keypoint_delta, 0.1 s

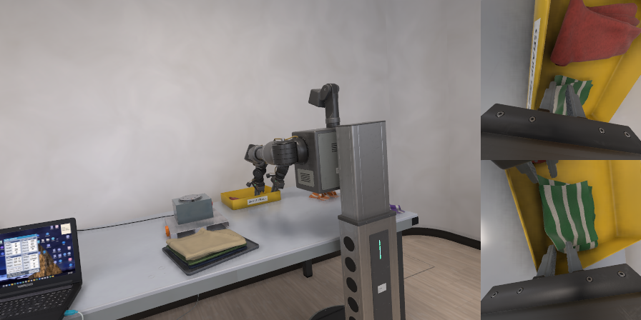R 184 495 1965, -36 88 32, -32 -44 84, 20. L 62 494 1920, -16 90 41, -32 -44 84, 20. Base. Camera 545, -1 12 99, 99 11 0

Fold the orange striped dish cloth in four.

R503471492504504491500502500 L503471491503504495503502495 B500500500
